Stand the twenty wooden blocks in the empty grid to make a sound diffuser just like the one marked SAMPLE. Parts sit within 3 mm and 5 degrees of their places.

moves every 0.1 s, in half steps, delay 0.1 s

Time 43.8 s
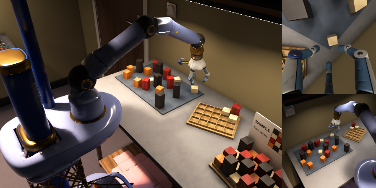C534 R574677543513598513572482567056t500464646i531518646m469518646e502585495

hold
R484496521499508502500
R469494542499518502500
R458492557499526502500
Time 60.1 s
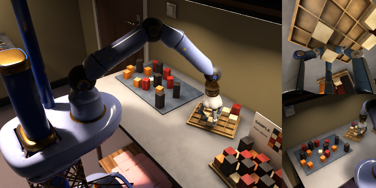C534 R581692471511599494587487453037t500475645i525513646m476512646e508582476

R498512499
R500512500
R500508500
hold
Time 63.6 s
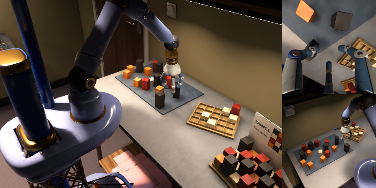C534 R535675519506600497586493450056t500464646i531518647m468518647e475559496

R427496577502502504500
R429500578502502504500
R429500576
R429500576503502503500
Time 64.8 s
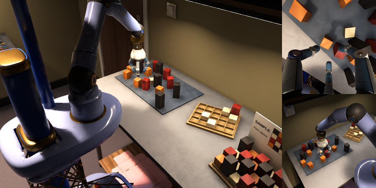C534 R490676566500600499584499447056t500464646i531518647m468518647e454564513

R497510503
hold
hold
hold
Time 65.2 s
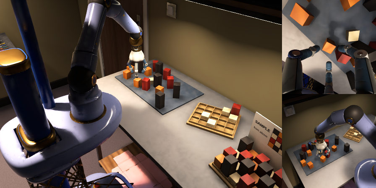C534 R489679567500600500584500446056t500464646i531518647m468518647e454565515

hold
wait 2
R497526497
R494552498
R496554499
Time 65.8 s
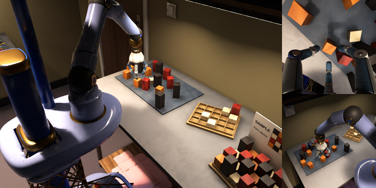C534 R488683567500600500584500446056t500464646i531518647m468518647e454566516

R500544497
R501524498
R500508500
hold
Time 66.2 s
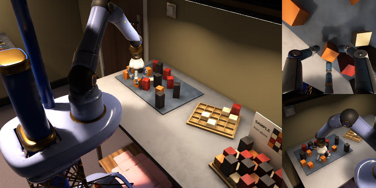C534 R488691567500600500584500446056t500464646i531518647m468518647e456571520

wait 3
Rt500505500i495497500m505497500
Rt500511500i490495500m510495500
Rt500511500i490494500m510494500
Rt500502500i496498499m504498499
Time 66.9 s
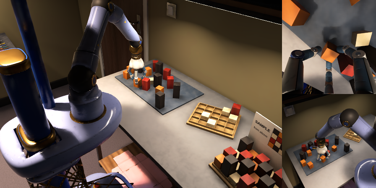C534 R488691567500600500584500446043t500471646i526515647m474515647e456571520

Rt500503499i492496497m508496497
Rt500506497i487494494m513494494
R500486500t500509497i486493494m515493494
R500462500t500507497i486494494m514494494
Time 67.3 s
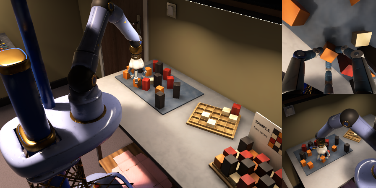C534 R488691567500600500584500446037t500475646i525512646m475512646e456571520

R501436498
R503414497
R514418483
R533442460
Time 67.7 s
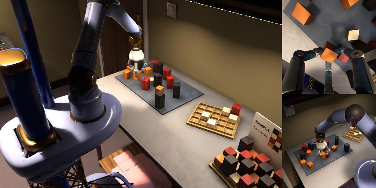C534 R488675566500600501584500446037t500475645i524512646m476512646e453564514

R554464438497498500500
R566480425
R567488420500498500500e525484469
R568490419500498500500
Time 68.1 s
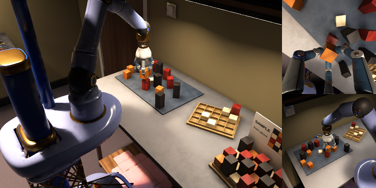C534 R501669552500600500585500447037t500475645i524512646m476512646e456558505

R570488417
R571488419
R568490419499498502500
R570492417
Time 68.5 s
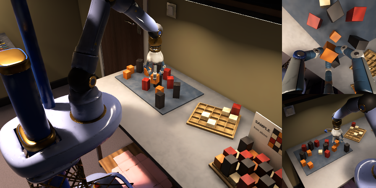C534 R516666534500600500585500448037t500475645i524512646m476512646e463555498

R570494417498498499500
R570496417498498499500
R568502422
R568512422500498500500
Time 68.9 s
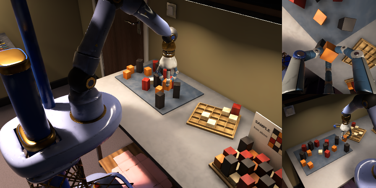C534 R532665516500600500586500449037t500475645i524512646m476512646e470554492

R567520420i486496495m514495495
R567524420498498499500
R567526420
R566528422
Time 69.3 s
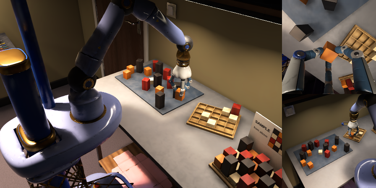C534 R547670499499600500587500451037t500475645i524512646m476512646e481559487

R562526426501498498500
R555524434
R541526451
R521530473498500499500
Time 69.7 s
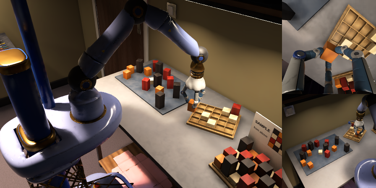C534 R560676484500600500587501451037t500475645i524512646m475512646e493565482

R511524488
R504512495m515496495
hold
hold
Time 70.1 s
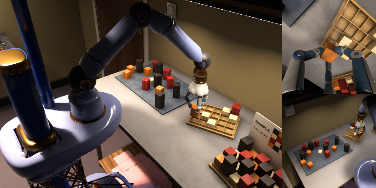C534 R562680481500600500587500451037t500475645i524512646m475512646e497569481

hold
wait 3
R500512500498498499500
R502524501500496497500
R502528501t500505498i485496494m515495494
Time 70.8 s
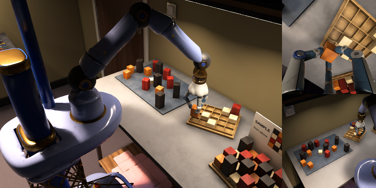C534 R562681481501600499588499452037t500475645i524512646m476513646e497569481

R498522499
R498516499
R500510500
R500508500
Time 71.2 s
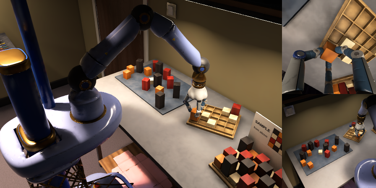C534 R562686481501600500588499453037t500475645i524513646m476512646e499572481

R499510502
R499512502m515496494
R500512500
R500508500
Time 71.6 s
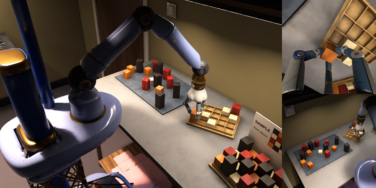C534 R562688481501600500588499453037t500475645i524513646m476513646e500573481

R500502500
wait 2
R500500500t500502499i492498497m508498497
R500502500t500499500i499500500m501500500
Ri501500500m499500500
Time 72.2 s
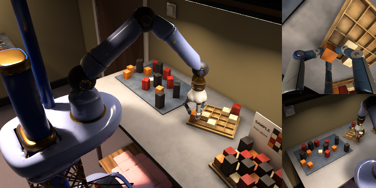C534 R562690481501600500588499453038t500475645i525513646m475513646e501573481

Rt500498500i501501500m499501500
Rt500498500i501501500m499501500
Rt500497500i502502500m498502500
R500498500t500493501i505504500m495504500
R500492500t500493501
R499472502t500494501
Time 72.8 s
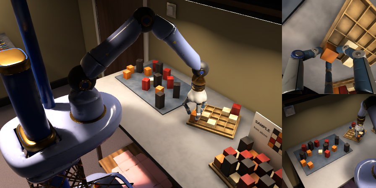C534 R562690481501600500588499453046t500471645i528515646m472515646e501574481

R495452506
R479446527498502499500m500501500
R461450548
R446464567497504500500t500499500
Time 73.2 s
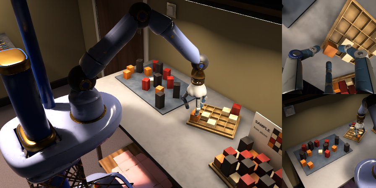C534 R560681484502600500588498452055t500465646i531517646m469517646e496568482

R438482576498506499500
R433492582498506499500
R433492580497506500500
R436492579498506499500
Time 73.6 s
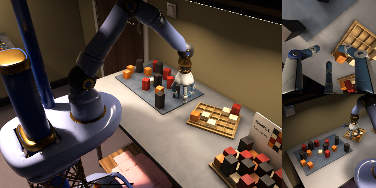C534 R547676500503600498586496449056t500464646i531518646m469518646e484561490

R435492581498506499500
R435494581498508499500
R435496581498508499500
R433496582498506499500
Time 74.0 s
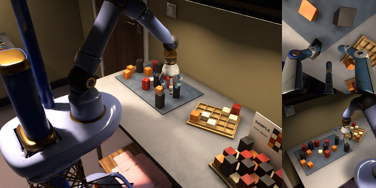C534 R532674517505600496583494445056t500464646i531518646m469518646e473559497

R435498581498506499500
R435500581498506499500
R435500581498506499500
R435500581498506499500
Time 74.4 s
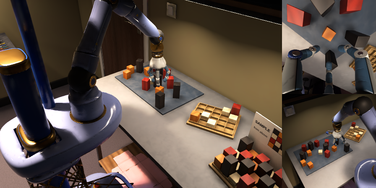C534 R518674535506600495580492441056t500464646i531518646m469518646e462559505

R433502580498506499500
R435504581500506497500
R436506579500506497500
R435508581501506498500
